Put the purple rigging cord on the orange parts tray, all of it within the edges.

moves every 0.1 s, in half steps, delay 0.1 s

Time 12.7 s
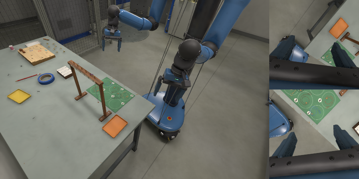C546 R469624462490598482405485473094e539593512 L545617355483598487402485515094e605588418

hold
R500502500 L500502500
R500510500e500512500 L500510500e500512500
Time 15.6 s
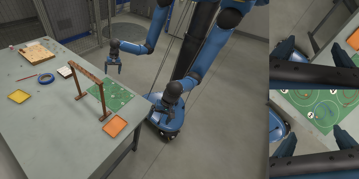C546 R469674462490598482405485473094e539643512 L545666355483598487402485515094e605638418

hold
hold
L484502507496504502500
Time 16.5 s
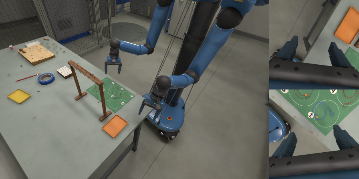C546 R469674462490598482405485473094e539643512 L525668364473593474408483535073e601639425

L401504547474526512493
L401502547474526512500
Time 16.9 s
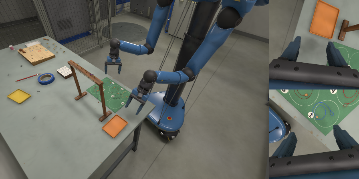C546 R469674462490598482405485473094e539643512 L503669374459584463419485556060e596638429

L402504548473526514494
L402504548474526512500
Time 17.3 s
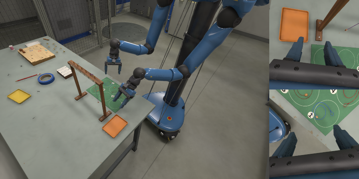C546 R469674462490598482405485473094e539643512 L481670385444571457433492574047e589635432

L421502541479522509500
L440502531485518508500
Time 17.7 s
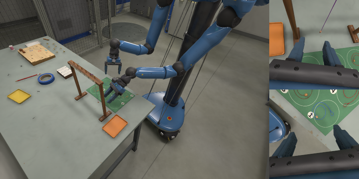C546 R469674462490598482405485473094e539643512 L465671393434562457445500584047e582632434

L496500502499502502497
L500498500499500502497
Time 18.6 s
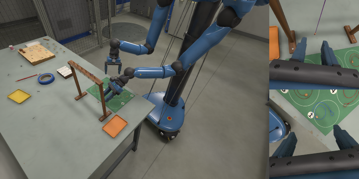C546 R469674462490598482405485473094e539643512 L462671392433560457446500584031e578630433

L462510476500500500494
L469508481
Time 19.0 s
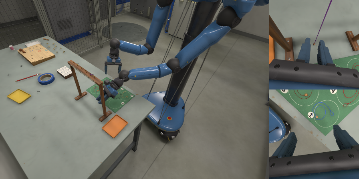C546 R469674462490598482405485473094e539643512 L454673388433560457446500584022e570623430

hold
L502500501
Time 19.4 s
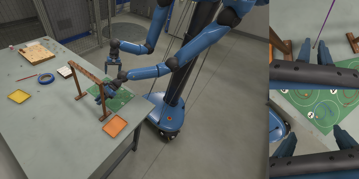C546 R469674462490598482405485473094e539643512 L453673387433560457446500584022e569622430

hold
hold
hold
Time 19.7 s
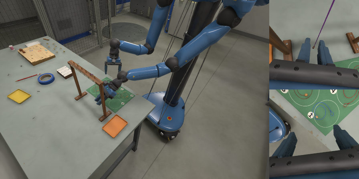C546 R469674462490598482405485473094e539643512 L453673387433560457446500584019e569622430

L502498501500500500497
hold
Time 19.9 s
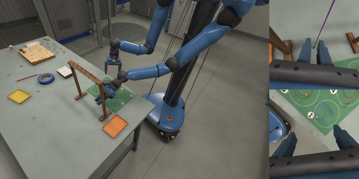C546 R469674462490598482405485473094e539643512 L453673387433560457446500584016e569622430

L500500500500500500497
L500500500
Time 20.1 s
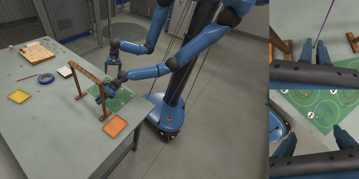C546 R469674462490598482405485473094e539643512 L453673387433560457446500584013e569622430

L500500500500500500497
hold
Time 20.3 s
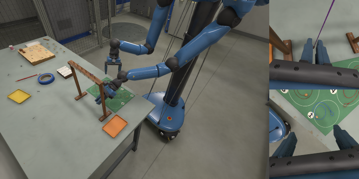C546 R469674462490598482405485473094e539643512 L453673387433560457446500584010e569622430

L500498500500500500497
hold
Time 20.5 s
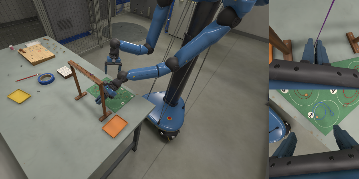C546 R469674462490598482405485473094e539643512 L453673387433560457446500584004e569622430

L500500500500500500497
hold
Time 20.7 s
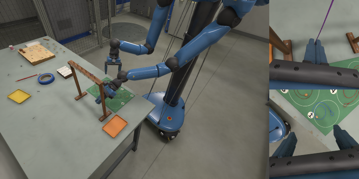C546 R469674462490598482405485473094e539643512 L453673387433560457446500584003e569622430

L502496501
L505482507502500501507
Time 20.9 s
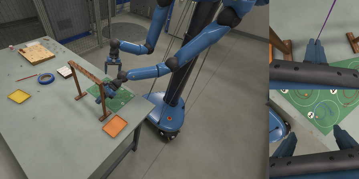C546 R469674462490598482405485473094e539643512 L453673387433560457446500584003e569622430

L509464511
L514442517
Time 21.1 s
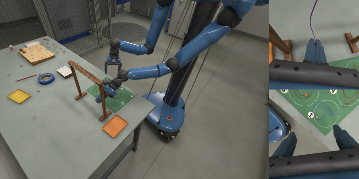C546 R469674462490598482405485473094e539643512 L454669388432560457446499584003e571624431

L519426524
L522412526
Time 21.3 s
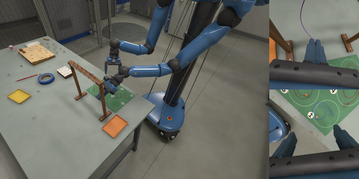C546 R469674462490598482405485473094e539643512 L456661391432560457446499584004e574627432

L522402524
L520400522500498500500
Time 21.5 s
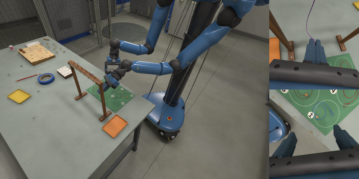C546 R469674462490598482405485473094e539643512 L459650394432560457446499584004e576628433

L519398518499498502500
L517396514499498504500
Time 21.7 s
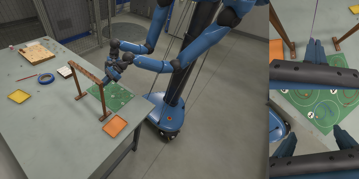C546 R469674462490598482405485473094e539643512 L461639396432559457446499584004e576628434

L515394507499496504500
L512392502499496507500
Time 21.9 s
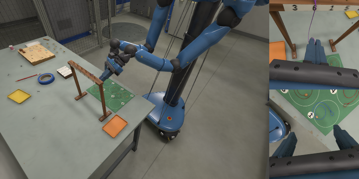C546 R469674462490598482405485473094e539643512 L463628397432558456445498583004e575627434

L510392498499496507500
L511394493499494507500
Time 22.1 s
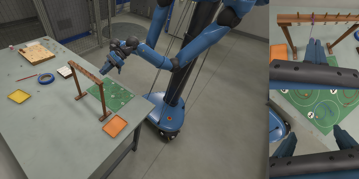C546 R469674462490598482405485473094e539643512 L464616397430556455444497583004e572625434

L509396489499494507500
L508396484498496509500
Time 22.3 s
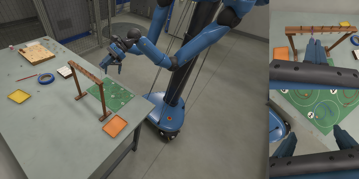C546 R469674462490598482405485473094e539643512 L465604396430554453442495581004e568622433

L508396478498496509500
L509396474501494508500
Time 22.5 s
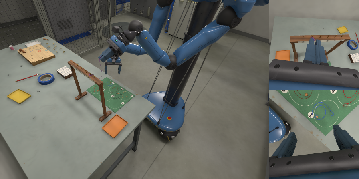C546 R469674462490598482405485473094e539643512 L466593394429551452441494581004e564618432

L509398471501494508500
L509400468498496509500
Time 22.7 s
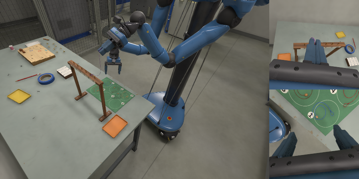C546 R469674462490598482405485473094e539643512 L467581390428549450440492579004e560613430

L508402465498496509500
L507406467499496507500
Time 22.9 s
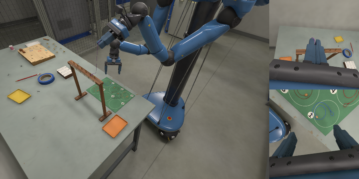C546 R469674462490598482405485473094e539643512 L468570386427546449439490578004e556608427

L509412471499498504500
L509422476500498503500
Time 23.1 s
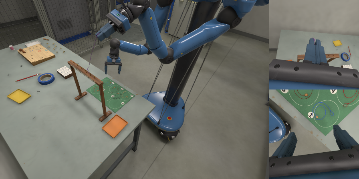C546 R469674462490598482405485473094e539643512 L469560383427545448438490578004e553602424

L510434482
L509448486
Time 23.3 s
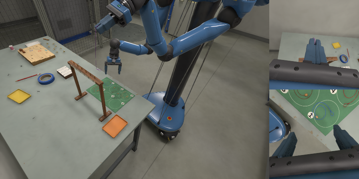C546 R469674462490598482405485473094e539643512 L470553381427544448438489578004e550596422

L506462490
L502480494
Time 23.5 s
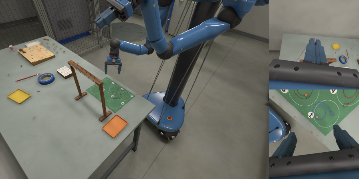C546 R469674462490598482405485473094e539643512 L471548380427544448438489578004e549593421

L500494500
hold
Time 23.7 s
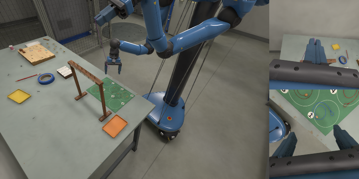C546 R469674462490598482405485473094e539643512 L471548380427544448438489578004e549593420

hold
hold
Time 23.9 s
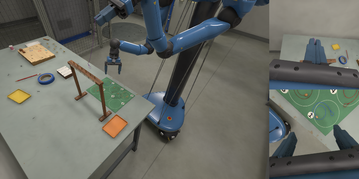C546 R469674462490598482405485473094e539643512 L471548380427544448438489578004e549593420

hold
hold
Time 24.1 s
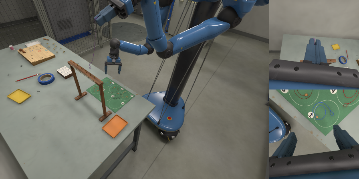C546 R469674462490598482405485473094e539643512 L471548380427544448438489578004e549593420

hold
hold
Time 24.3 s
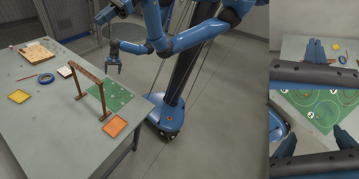C546 R469674462490598482405485473094e539643512 L471548380427544448438489578004e549593420

hold
hold
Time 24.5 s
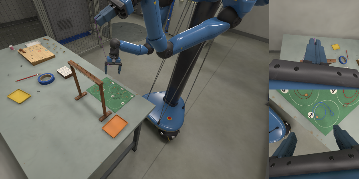C546 R469674462490598482405485473094e539643512 L471548380427544448438489578004e549593420

hold
hold
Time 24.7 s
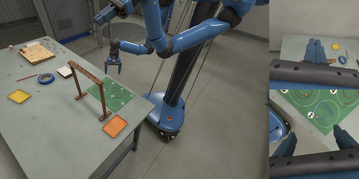C546 R469674462490598482405485473094e539643512 L471548380427544448438489578004e549593420

hold
hold
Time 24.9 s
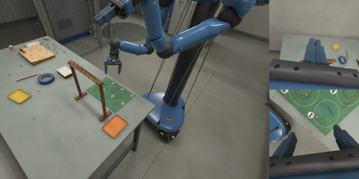C546 R469674462490598482405485473094e539643512 L471548380427544448438489578004e549593420

hold
hold
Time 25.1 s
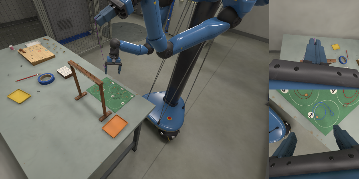C546 R469674462490598482405485473094e539643512 L471548380427544448438489578004e549593420

hold
hold
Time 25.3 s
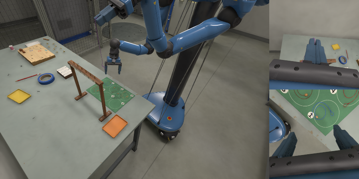C546 R469674462490598482405485473094e539643512 L471548380427544448438489578004e549593420

hold
hold
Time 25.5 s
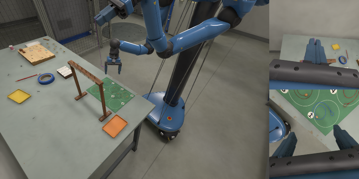C546 R469674462490598482405485473094e539643512 L471548380427544448438489578004e549593420

hold
hold
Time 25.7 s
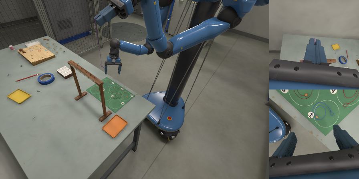C546 R469674462490598482405485473094e539643512 L471548380427544448438489578004e549593420

hold
hold
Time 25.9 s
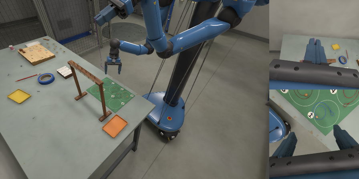C546 R469674462490598482405485473094e539643512 L471548380427544448438489578004e549593420

hold
hold
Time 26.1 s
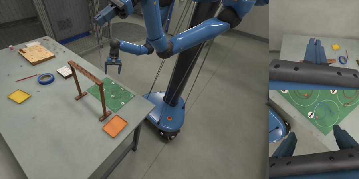C546 R469674462490598482405485473094e539643512 L471548380427544448438489578004e549593420

hold
hold
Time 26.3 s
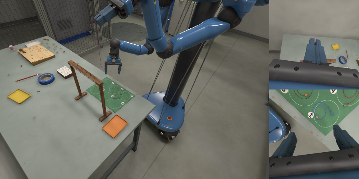C546 R469674462490598482405485473094e539643512 L471548380427544448438489578004e549593420

hold
hold
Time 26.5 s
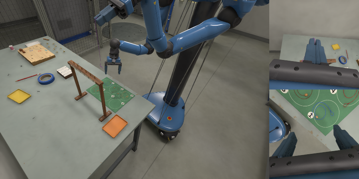C546 R469674462490598482405485473094e539643512 L471548380427544448438489578004e549593420

hold
hold
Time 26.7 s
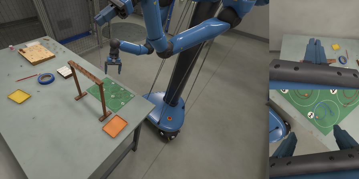C546 R469674462490598482405485473094e539643512 L471548380427544448438489578004e549593420

hold
hold
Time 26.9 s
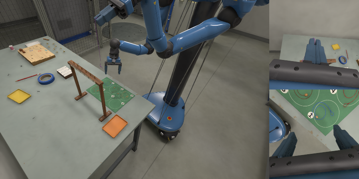C546 R469674462490598482405485473094e539643512 L471548380427544448438489578004e549593420

hold
hold
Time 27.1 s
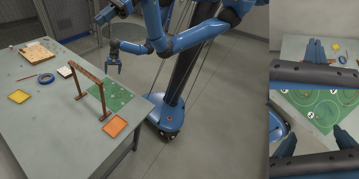C546 R469674462490598482405485473094e539643512 L471548380427544448438489578004e549593420

hold
L503498497
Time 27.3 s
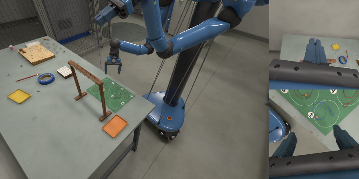C546 R469674462490598482405485473094e539643512 L471548380427544448438489578004e549593420

L505498497
L508500494500500497500
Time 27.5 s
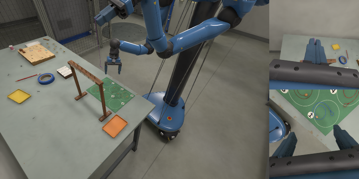C546 R469674462490598482405485473094e539643512 L471548379427544448438489578004e549593420

L512500489502498494500
L516502484504496493500
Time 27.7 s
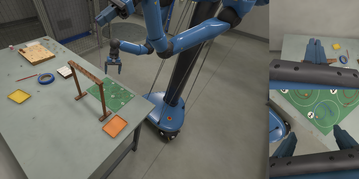C546 R469674462490598482405485473094e539643512 L472548378428546448437490577004e549592419

L521510481502496491500
L525530477502496488500
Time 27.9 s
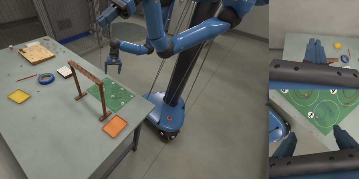C546 R469674462490598482405485473094e539643512 L474549376431549447436491576004e549592418

L527554473503496487500
L530578470504496485500
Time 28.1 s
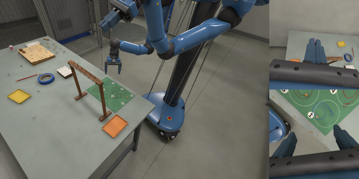C546 R469674462490598482405485473094e539643512 L477555373434553447434494575004e551594416

L531594469504496485500
L530600470505496488500
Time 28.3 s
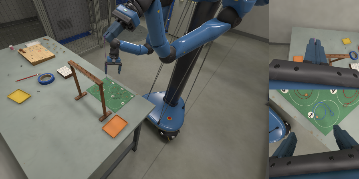C546 R469674462490598482405485473094e539643512 L481565370438557447433496574004e555600415

L526600475503494490500
L521600481503496490500
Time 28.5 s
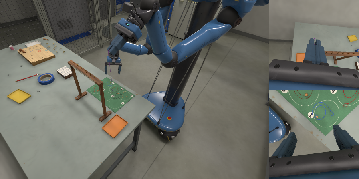C546 R469674462490598482405485473094e539643512 L484576367441561446431497572004e560607415

L518600484502498491500
L515600489501498496500
